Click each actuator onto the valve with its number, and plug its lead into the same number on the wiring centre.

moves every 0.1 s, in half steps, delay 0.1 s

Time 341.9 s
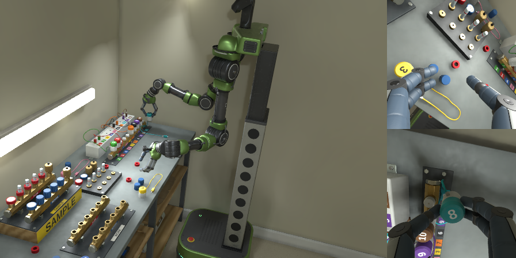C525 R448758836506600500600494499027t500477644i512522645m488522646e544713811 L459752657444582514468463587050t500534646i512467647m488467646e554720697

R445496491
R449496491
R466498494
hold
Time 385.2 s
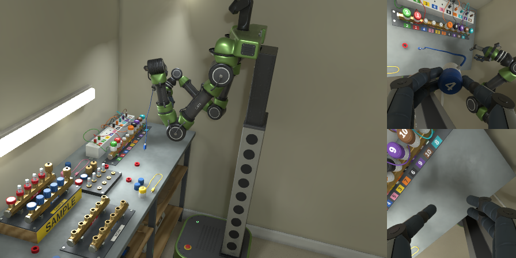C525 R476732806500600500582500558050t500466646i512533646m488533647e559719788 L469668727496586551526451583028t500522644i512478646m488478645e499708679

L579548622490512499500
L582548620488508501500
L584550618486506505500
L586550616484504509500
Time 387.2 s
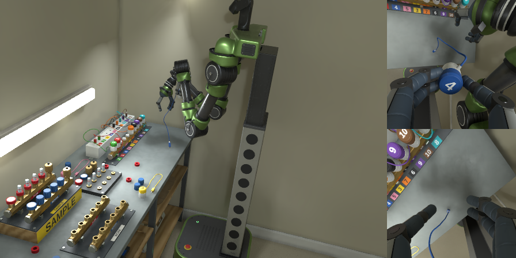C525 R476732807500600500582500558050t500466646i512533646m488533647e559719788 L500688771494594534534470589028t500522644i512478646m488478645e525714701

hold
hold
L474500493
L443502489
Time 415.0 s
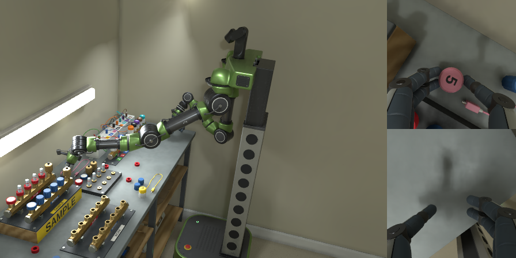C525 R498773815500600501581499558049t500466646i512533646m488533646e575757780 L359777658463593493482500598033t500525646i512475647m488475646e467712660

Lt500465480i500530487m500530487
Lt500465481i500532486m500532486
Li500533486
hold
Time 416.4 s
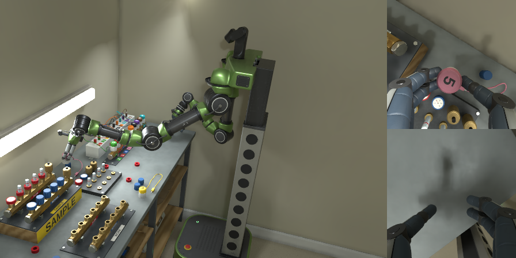C525 R498773815500600501581499558049t500466646i512533646m488533646e576757780 L361748661463593492479500598028t500521643i512476646m488476646e469715662

L525342523498482498500
L525342521498480498500
L523342519498478500500
L523342519498478500500
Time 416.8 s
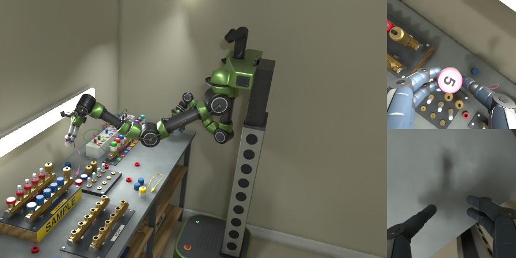C525 R498773815500600501581499558049t500466646i512533646m488533646e575757780 L365724664465593487470502595028t500521643i512476646m488477646e466711664

L523342517498480500500
L523342515498482498500
L521348515498484498500
L519368513
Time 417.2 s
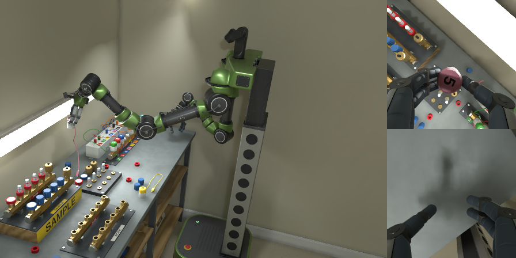C525 R498773815500600501581499558049t500466646i512533646m488533646e576757780 L368700666467593482460503591028t500521643i512476646m488477646e460702666

L515394509500492500500
L512432505500494500500
hold
L504484502
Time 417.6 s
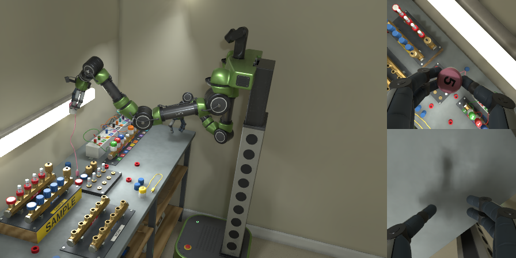C525 R498773815500600501581499558049t500466646i512533646m488533646e576757780 L370682668468593480455504589028t500521643i512476646m488477646e456691668

hold
hold
hold
hold
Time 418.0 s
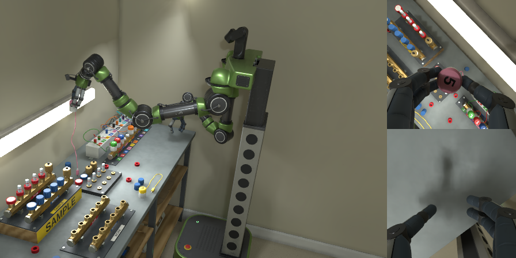C525 R498773815500600501581499558049t500466646i512533646m488533646e576757780 L370681668469593480454504589028t500521643i512476646m488477646e456690668

hold
hold
hold
R502496500 L504494500t500467484i500533485m500533485
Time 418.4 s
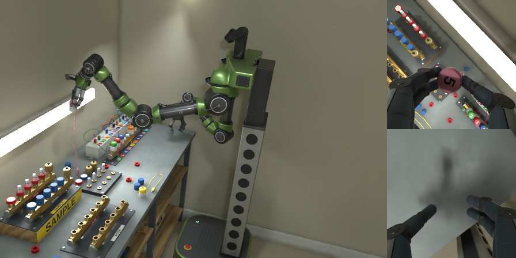C525 R498773815500600501581499558049t500466646i512533646m488533646e576757780 L370681668469593480454504589028t500521643i512476646m488477646e456690668

R502486500e498486502 L504484500e500484502
R502470500e498468502 L504466500e500468502
R502450502e496452502 L504448502e498450502
R504436502e494444504 L504432502e498436502
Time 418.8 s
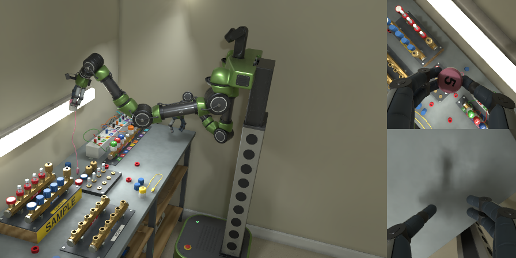C525 R498771815500600501581499558049t500466646i512533646m488533646e575755780 L370679668469593480454504589028t500522644i512477646m488477646e456688668

R504432502e492442504 L504430502e496432502
R502434500e494442504 L502432500e498434500
R502436500e494442504 L502436500e498436500
R502440500e496442502 L502440500e500440500
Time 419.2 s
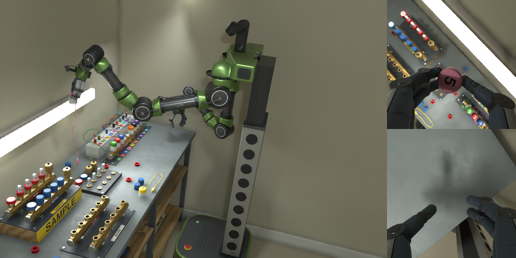C525 R499761815500600501581500558049t500466646i512533646m488533646e575747780 L370669668469593480454504589028t500522644i512477646m488477646e455679668

R502442500e498442502 L504440500e500440502
R502444500e498442500 L504440502e500442502
R502444500e498442502 L504440502e500440502
R502446500e500442500 L504442502e500442502
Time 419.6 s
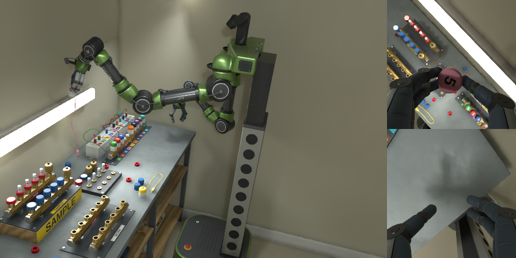C525 R498752815500600501581499558049t500466646i512533646m488533646e575738781 L370660668469593480454504589028t500522644i512477646m488477646e455670668

R502454500e504442498 L504452500e502450502
R504470500e504456498 L504468500
hold
hold
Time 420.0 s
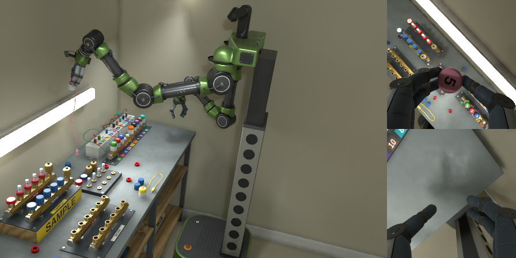C525 R498745815500600501581499558049t500466646i512533646m488533646e575729780 L370652668469593480454504589028t500522644i512477646m488477646e456662668

R502496502
L502496502
hold
hold
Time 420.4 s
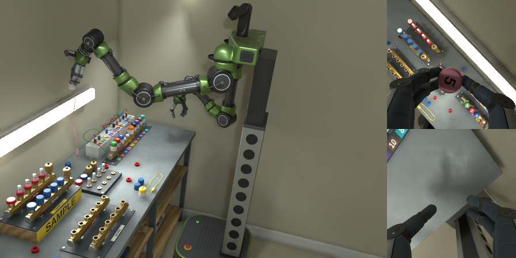C525 R499745815500600501581499558049t500466646i512533646m488533646e576728780 L370652668469593480454504589028t500522644i512477646m488477646e456661668

hold
R502498500
hold
hold
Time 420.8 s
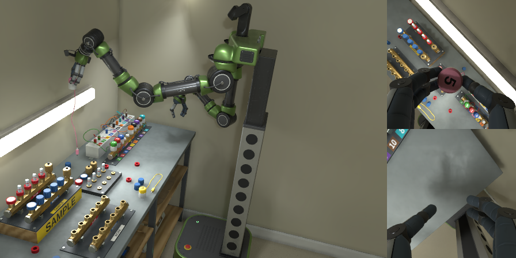C525 R499744815500600501581499558049t500466646i512533646m488533646e576728780 L370652668469593480454504589028t500522644i512477646m488477646e456661668

hold
hold
hold
hold
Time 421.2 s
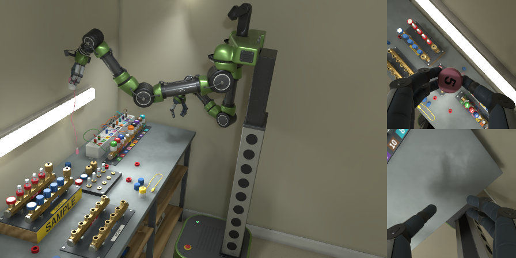C525 R498744815500600501581499558049t500466646i512533646m488533646e576728780 L370652668469593480454504589028t500522644i512477646m488477646e456661668

hold
hold
hold
hold
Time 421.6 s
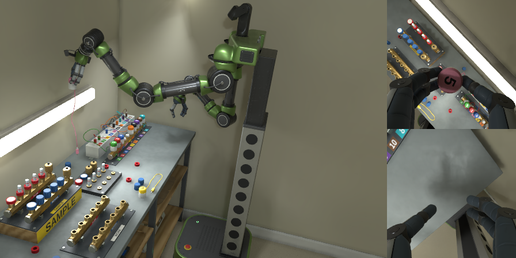C525 R498744815500600501581499558049t500466646i512533646m488533646e576728780 L370652668469593480454504589028t500522644i512477646m488477646e456661668

hold
hold
hold
hold
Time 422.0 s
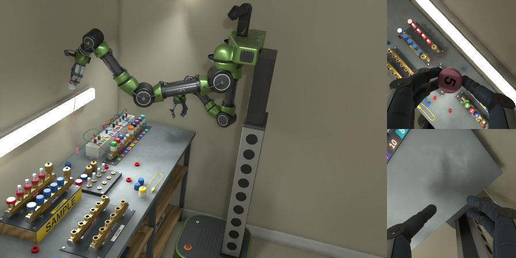C525 R498744815500600501581499558049t500466646i512533646m488533646e576728780 L370652668469593480454504589028t500522644i512477646m488477646e456661668

hold
hold
L530496506506502504500
L561494515515504509500
L599492525525506515500
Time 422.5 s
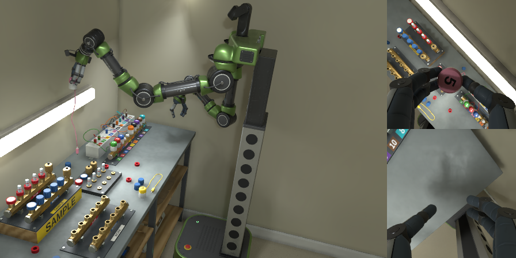C525 R498744815500600501581499558049t500466646i512533646m488533646e576728780 L371652668468593481454502589028t500522644i512477646m488477646e456662668

L628490531531508518500t500467484i500533484m500533484
L644490538535512518500
L653494544537516516500
L653498550537522512500
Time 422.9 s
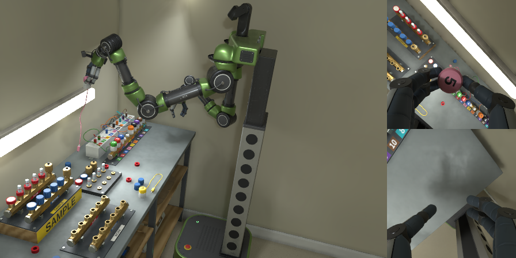C525 R499744815500600501581499558049t500466646i512533646m488533646e576728780 L389650674458591497459484590028t500522644i512477646m488477646e462675665

L651502554534526508500
L647506558532530502500
L645508562532534496500
L642512569530538490500
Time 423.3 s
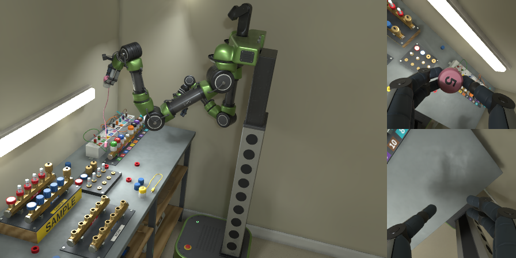C525 R499744815500600501581499558049t500466646i512533646m488533646e576728780 L411651683455587519472466590028t500523644i512477646m488478646e470688661

L638514573527542485500
L634518579523544481500
L630522581521546477500
L625528588517546475500
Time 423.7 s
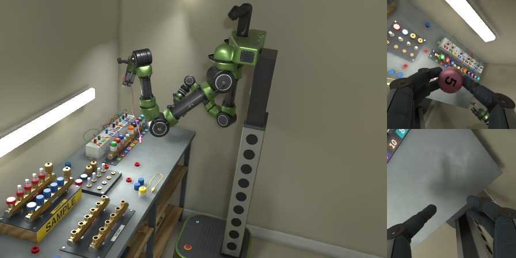C525 R499744815500600501581499558049t500466646i512533646m488533646e576728780 L432653694466586539488455588028t500523644i512477646m488478646e476695661

L619532592515544475500
L613538598511540473500
L610542604507536474500
L602546609503530476500
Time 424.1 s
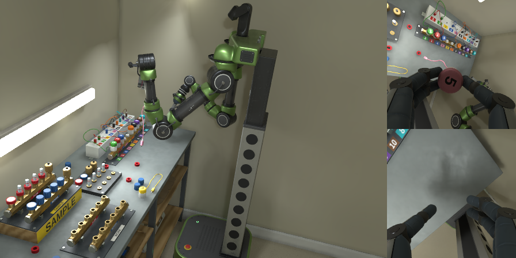C525 R498744815500600501581499558049t500466646i512533646m488533646e576728780 L450659709488585551502449586028t500523644i512477646m488478646e481702667

L596550613499524480500
L590552617495516484500
L584556620491510488500
L579556622488502495500
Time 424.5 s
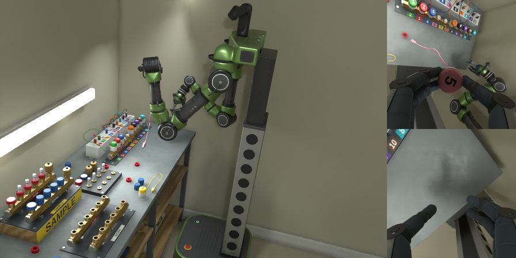C525 R498744815500600501581499558049t500466646i512533646m488533646e576728780 L464667726503586551507449586028t500523644i512477646m488478645e488708679

L573558624484494499500
L564556621480488503500
L556552613480484507500
L547548602480482509500
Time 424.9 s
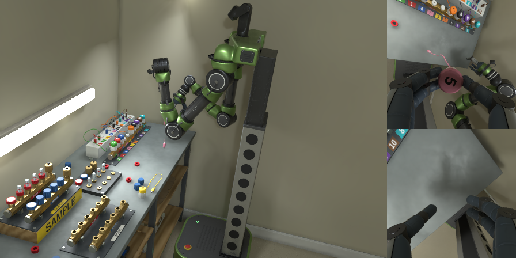C525 R499744815500600501581499558049t500466646i512533646m488533646e576728780 L475676746503590543504457590028t500523644i512477646m488478645e498713693

L541542590483482511500
L534536578485484511500
L528530567488486509500
L518520545492490506500
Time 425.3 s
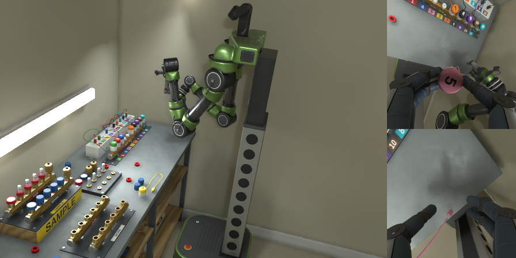C525 R499744815500600501581500558049t500466646i512533646m488533646e576728780 L480683760495594534497466594028t500523644i512477646m488478645e508716703

hold
hold
hold
hold
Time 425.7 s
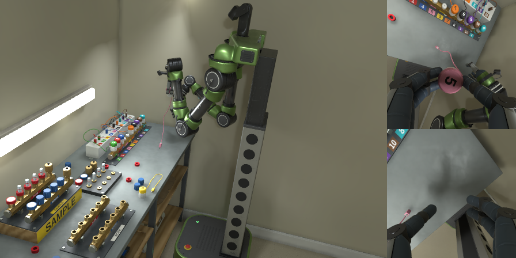C525 R499744815500600501581500558049t500466646i512533646m488533646e576728780 L482685764492595531495469595028t500523644i512477646m488478645e513716706

hold
L504498498
hold
hold
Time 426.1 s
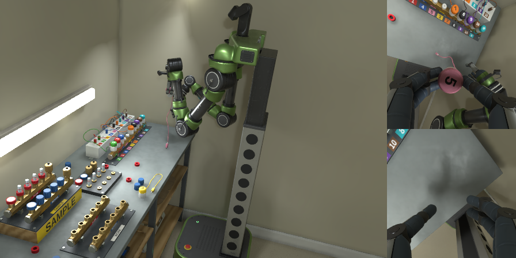C525 R499744815500600501581500558049t500466646i512533646m488533646e576728780 L482685764492595531495469595028t500523644i512477646m488478645e513716706

hold
hold
hold
hold
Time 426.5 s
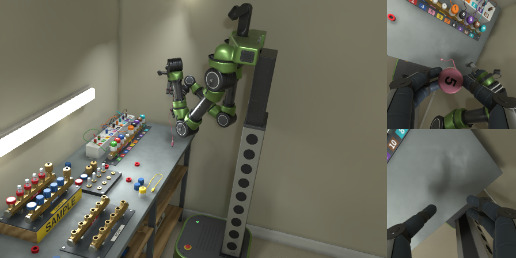C525 R499744815500600501581500558049t500466646i512533646m488533646e576728780 L482685764492595531495469595028t500523644i512477646m488478645e513716706

hold
hold
hold
L474508505496494500500
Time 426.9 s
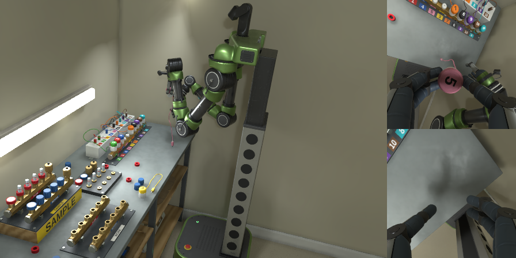C525 R499744815500600501581500558049t500466646i512533646m488533646e576728780 L482685764492595531495469595028t500523644i512477646m488478645e513716706

L447518513492488502500t500467485
L411532523486482505500
L387544526482476507500
L373558525480472509500
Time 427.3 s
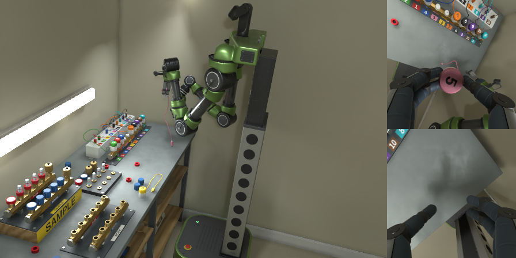C525 R499744815500600501581500558049t500466646i512533646m488533646e576728780 L473688767489596526489473596028t500523644i512478645m488478645e511715707

L369568517478470509500
L372582509478470509500
L378590500478470509500t500465483i500531485
R502498498 L384600494478470509500
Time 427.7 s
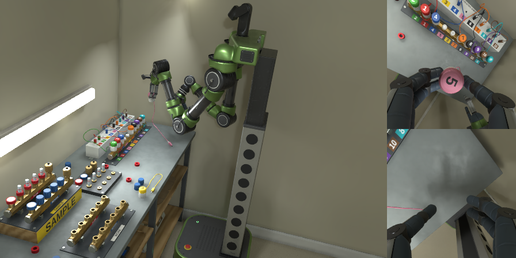C525 R499744815500600501581500558049t500466646i512533646m488533646e576728780 L453699769483598513475483596028t500524645i512479645m488479645e508714709

L391608488479470511500
L399616481479472511500
L405622479479472511500
L411626477478472509500
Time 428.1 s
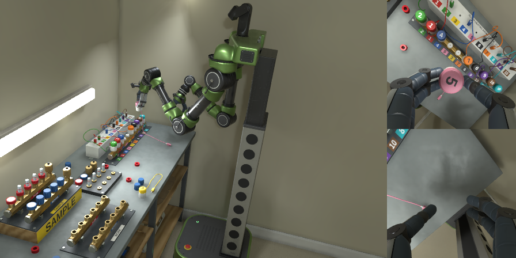C525 R499744815500600501581500558049t500466646i512533646m488533646e576728780 L436716767478597498461493592028t500524645i512478645m488479645e508714707

L417630476478470509500
L427634478478470509500
L439634481481472511500
L457624488482476509500
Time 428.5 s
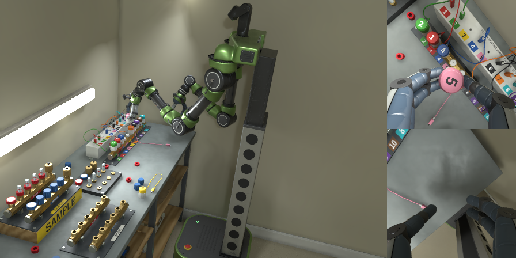C525 R499744815500600501581500558049t500466646i512533646m488533646e576728780 L423736764476595483448502585028t500524645i512478645m488479645e508714707

L474608495486480509500
L488592499490486507500
L496576502
L500550502
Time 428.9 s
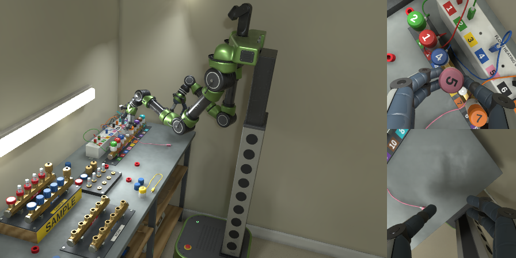C525 R499744815500600501581500558049t500466646i512533646m488533646e576728780 L418753763475593473439506579028t500524645i512478645m488479645e508713708

hold
hold
L502502498
hold
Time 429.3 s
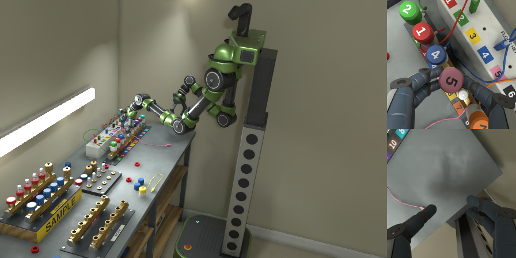C525 R499744815500600501581500558049t500466646i512533646m488533646e576728780 L418757763474593472438506578028t500524645i512478645m488479645e508714708

hold
hold
hold
L502498496
L500498496
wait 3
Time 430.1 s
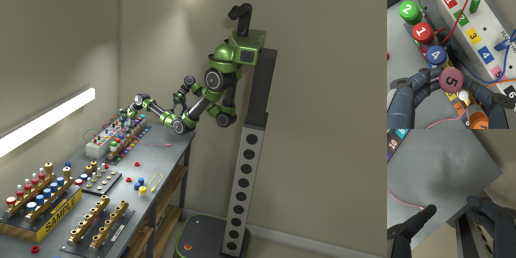C525 R499744815500600501581500558049t500466646i512533646m488533646e576728780 L418758763474593472438506578028t500524645i512478645m488479645e508714708

L502502496506500500500
L504506494514500499500
L504512494516500499500
L506518494516500499500
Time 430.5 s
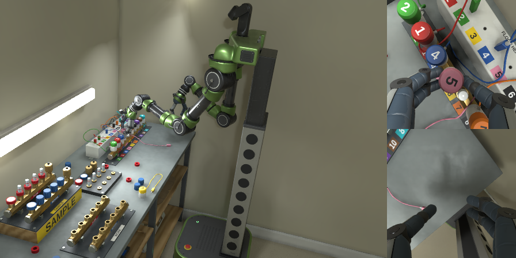C525 R499744815500600501581500558049t500466646i512533646m488533646e576728780 L418758763474594476438503578028t500524645i512478645m488479645e508714707

L504528496
L502536498
L502546498
L502548498
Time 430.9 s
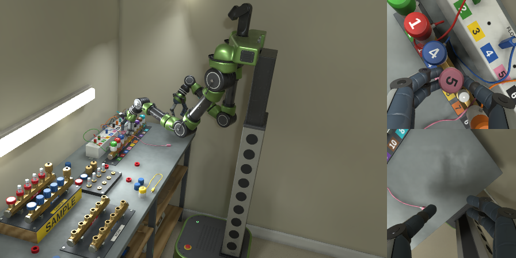C525 R499744815500600501581500558049t500466646i512533646m488533646e576728780 L418763763475595481438499578028t500524645i512479645m488479645e510716704

L504542496
Lt500462479i500528489m500528489
hold
L502536496
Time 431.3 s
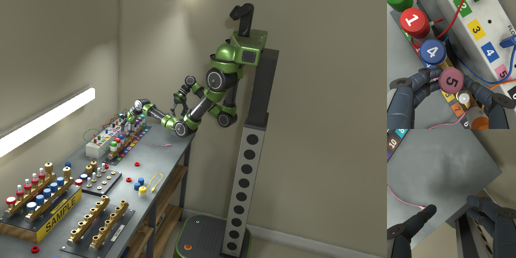C525 R499744815500600501581500558049t500466646i512533646m488533646e575728780 L418763763473594482438498579028t500523644i512479644m488479644e510715705

L504524494
L504512494
L504502494
L504494494
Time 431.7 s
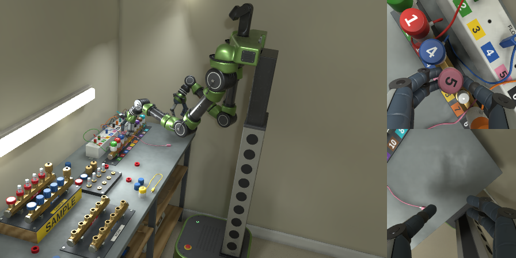C525 R499744815500600501581500558049t500466646i512533646m488533646e575728780 L418763763474595481438499578028t500522644i512478645m488478645e510716705

L504494494
hold
hold
hold
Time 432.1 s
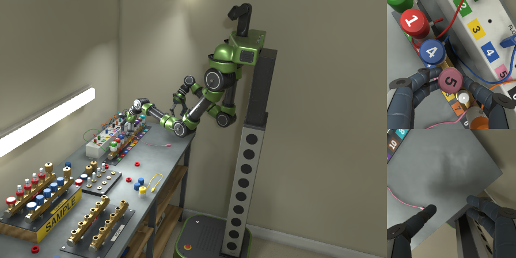C525 R498744815500600501581500558049t500466646i512533646m488533646e575728780 L418763763475595481438500578028t500522644i512477645m488477645e510716705

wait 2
L502498496500500500500t500471486i500523492m500523492
L502498498t500490497i500508498m500508498
Lt500501500i500499500m500499500
Lt500502500i500498500m500498500
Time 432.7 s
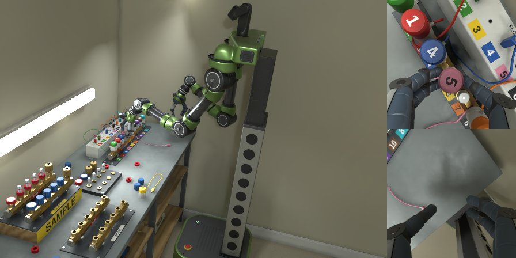C525 R499744815500600501581500558049t500466646i512533646m488533646e576728780 L418763763475595480438500578030t500524644i512478646m488477646e510716705

Lt500502500i500497500m500497500
Lt500503500i500496500m500496500
Lt500505500i500494500m500494500
Lt500506501i500494501m500494501
Lt500504501
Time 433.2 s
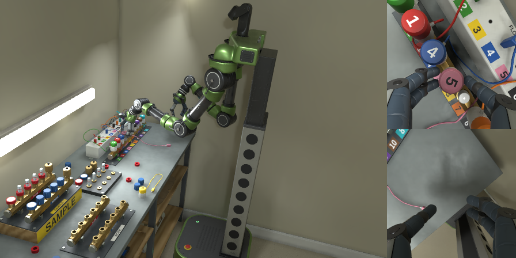C525 R498744815500600501581500558049t500466646i512533646m488533646e576728780 L418763763475595480438500578041t500530645i512472646m488472646e510716705

hold
R502498498
R502488498e498490502 L502488498e498488502
R502472498e498474502 L502472498e498472502
R502452498e496458502 L502452498e496454502
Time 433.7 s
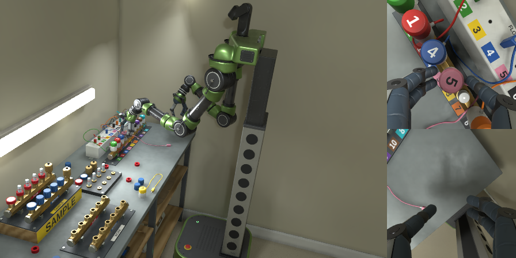C525 R499744815500600501581500558049t500466646i512533646m488533646e576728780 L418762763475595480438500578047t500533646i512469647m488469647e510715705

R502438498e494446504 L502438498e496444502
R502432498e494442504 L502432498e496440502
R502434498e494442504 L502434498e496438502
R502448498e500442500 L500446498e498440502
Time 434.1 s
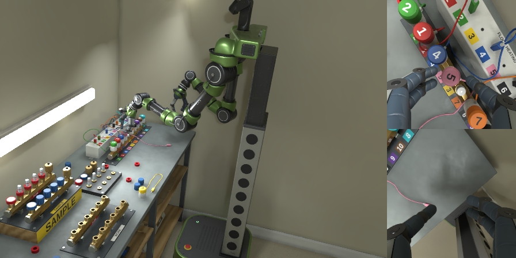C525 R499735815500600501581500558049t500466646i512533646m488533646e575721780 L418753763475595480438500578047t500533646i512469647m488469647e510708705

R502466498e502456498 Le498454502
R502484498
L502494498
hold
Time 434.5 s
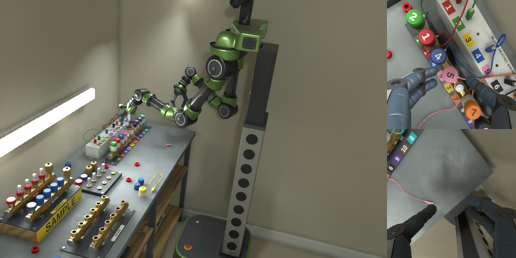C525 R499729815500600501581500558049t500466646i512533646m488533646e575713780 L418748763475595480438500578047t500533646i512469647m488469647e510701705

hold
R495512490498494496500t500504500i500496500m500496500 L507500472502494498500t500501500i500498500m500498500
R487528483495488490500t500512500i500488500m500488500 L509502441502488496500
R473552475493480482500t500512500 L505504404504480494500
R458570472493474476500t500508500i500492500m500493500 L497502376506474494500t500501500
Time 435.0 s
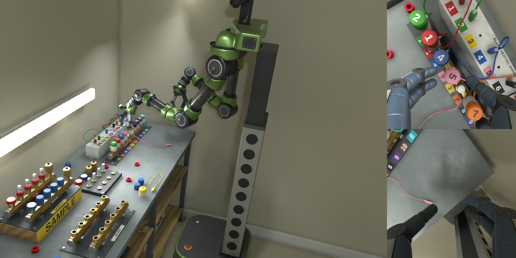C525 R498731814502600500580499560042t500470646i512530647m488529646e575713781 L419748760476595480436500577048t500533646i512468647m488468647e511702703

R452580468493472472500t500511496i500492498m500492498 L485500359506472494500
R452582464491470472500t500503500i500497500m500497500 L476498351506472494500
R456580460491470472500t500509497i500494498m500494498 L474494349506472494500
R462578456493468472500t500518492i500486495m500486495 L480492351506472496500
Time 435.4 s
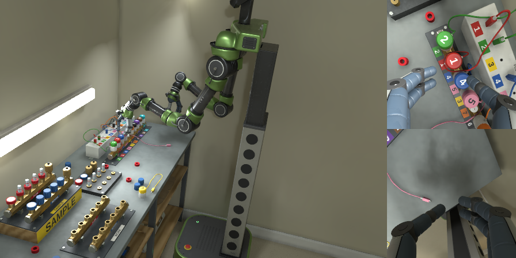C525 R492742810516599497570491571020t500482644i512519646m488519645e568713785 L417749740482596481426500568050t500534646i512467647m488467647e514705694

R467574450493468472500t500501500i500499500m500499500 L492486350506472496500
R473570445494468470500t500492503i500503502m500503502 L504484350508470496500
R479564443494468470500 L516484349508470496500
R481560441494468470500i500504502m500504502 L526488348508468496500
